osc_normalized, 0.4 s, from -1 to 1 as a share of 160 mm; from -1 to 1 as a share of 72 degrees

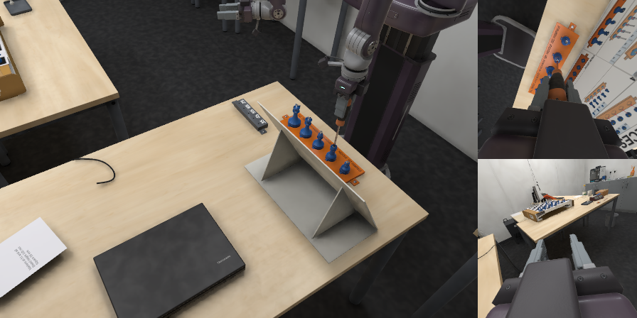R 417 -456 254, 79 -60 -9, -61 -80 0, 50. L 387 216 228, -1 0 -100, 96 28 -1, 33. Base. Camera 1100 761 942, -36 -56 -75, -85 53 0

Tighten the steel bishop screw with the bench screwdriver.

[0.000, 0.000, 0.000, 0.000, 0.000, 0.000, -0.06, 0.000, 0.000, 0.000, -0.005, -0.002, 0.172, 0.39, 0.000, 0.000, 0.000]
